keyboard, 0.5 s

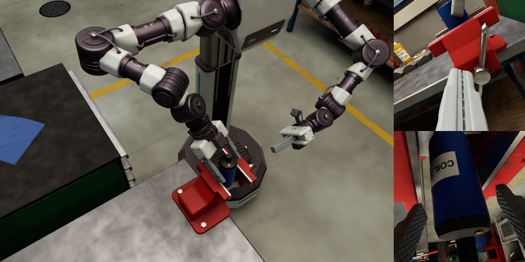R 100 801 477, 52 79 -32, 53 0 85, 83. L 249 852 571, -82 0 -57, -40 71 58, 0. Camera 950, 1 79 61, 100 -1 0

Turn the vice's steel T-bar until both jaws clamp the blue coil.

R> a63 r60 w39 z15 L> a47 f1 s32
